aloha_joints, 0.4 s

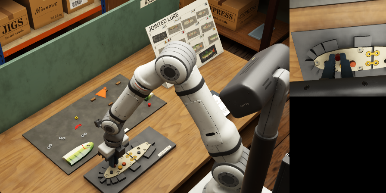R joints -20 26 126 -4 25 24, 466 143 53, 7 0 -100, 0 -100 0, 11. Torso joints 471. Base. Camera -351 843 1312, 52 -55 -66, -73 -69 0
[-0.352, 0.452, 2.199, -0.064, 0.431, 0.414, 0.10, 0.471, 0.000, 0.000, 0.000]

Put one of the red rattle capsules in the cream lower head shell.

[-0.352, 0.471, 2.201, -0.066, 0.410, 0.416, 0.07, 0.471, 0.000, 0.000, 0.000]
